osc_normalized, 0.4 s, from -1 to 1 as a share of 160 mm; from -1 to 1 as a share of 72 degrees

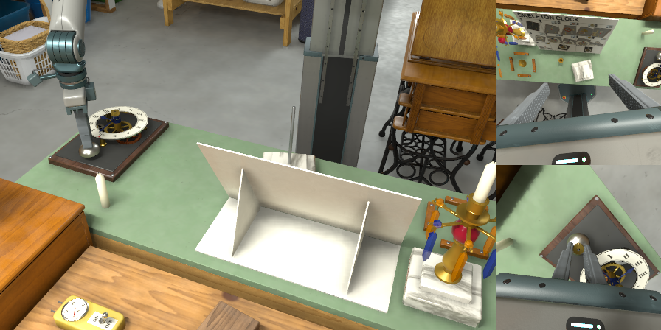R 441 -647 76, 0 0 -100, -91 -41 0, 23. L 513 -98 534, 0 0 -100, 0 -100 0, 128. Base. Camera 1381 -70 788, -78 -12 -61, -17 99 1

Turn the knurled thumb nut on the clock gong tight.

[0.003, 0.003, -0.001, 0.003, 0.002, -0.333, 0.80, 0.000, 0.000, 0.000, 0.000, 0.000, 0.000, -1.00, 0.000, 0.000, 0.000]
